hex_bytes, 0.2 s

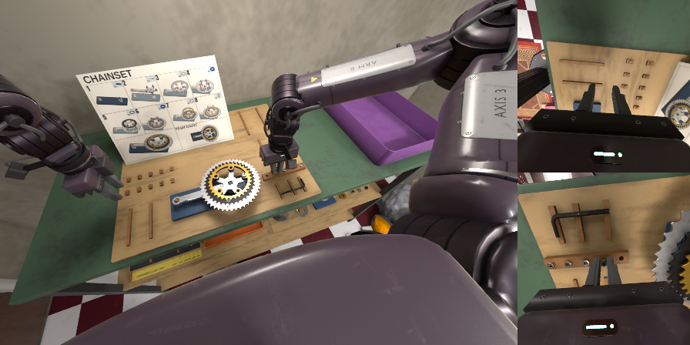R 62 495 349, 0 100 0, -94 0 -33, 11. L -387 418 225, 0 100 0, -33 0 94, 30. Base. Camera 1387, 0 83 56, 100 0 0

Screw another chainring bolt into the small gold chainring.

80782F6357FE80373AFC2800800800800800800B9D800800800
